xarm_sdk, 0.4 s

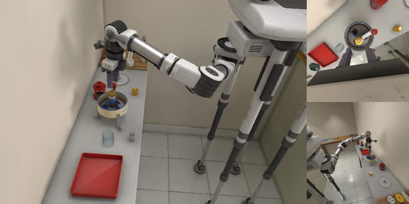R 758 136 214, 8 -2 -100, -40 -92 -1, 40. Camera 684 981 801, -9 -77 -63, -100 6 7
arm.set_servo_cartesian([757.8, 136.3, 214.2, -179.4, -4.8, -23.6])
arm.set_gripper_position(309)

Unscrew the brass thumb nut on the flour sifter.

arm.set_servo_cartesian([763.8, 131.8, 170.0, -180.6, 0.0, -29.5])
